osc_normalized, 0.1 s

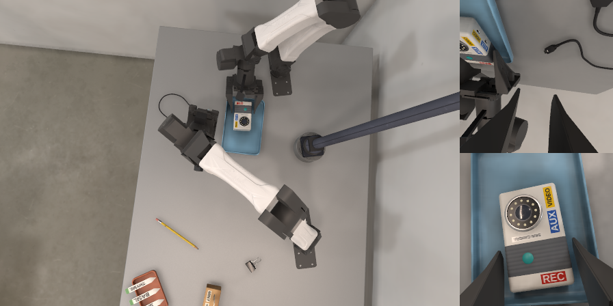R 212 -155 876, 9 59 -81, 99 -15 0, 75. L 345 -102 952, -24 -69 -68, 94 -34 1, 35. Camera 306 118 1845, -3 -13 -99, -99 11 2

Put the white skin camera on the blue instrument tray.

[-0.021, -0.004, 0.013, -0.004, 0.028, 0.010, -0.99, 0.000, 0.000, 0.000, 0.000, 0.000, 0.000, 0.07]
